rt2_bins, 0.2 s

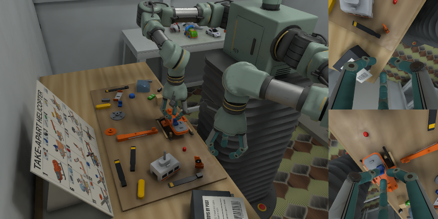R 404 39 100, -1 0 -100, 51 -86 0, 19, tips 0 -17 146, 15 9 146, -16 10 146. L 364 316 158, 1 0 -100, -56 -83 0, 38, tips 0 27 147, 23 -14 147, -23 -13 147. Base. Camera 734 745 686, -31 -75 -58, -93 37 2

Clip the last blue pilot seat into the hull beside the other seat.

0 135 115 133 128 128 110 218 128 128 128 128 128 128 128 128 128 128 128 128 128 128 128 186 128 128 128 128 128 128 128 128 128 128 128 128
